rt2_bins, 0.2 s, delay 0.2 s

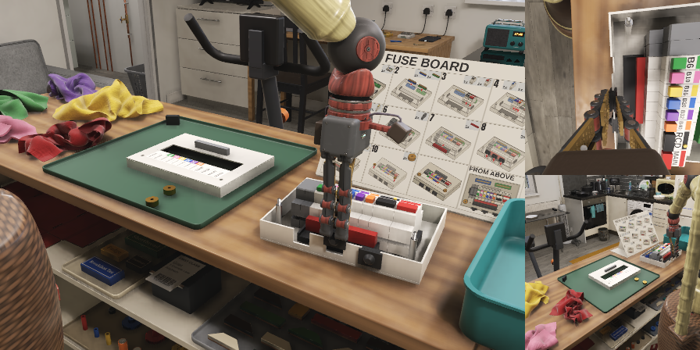R 565 -340 69, -12 -5 -99, 92 37 -13, 11. Base. Camera 25 -811 480, 58 70 -42, 77 -63 0

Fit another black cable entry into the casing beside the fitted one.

0 128 128 121 128 128 128 214 128 128 128
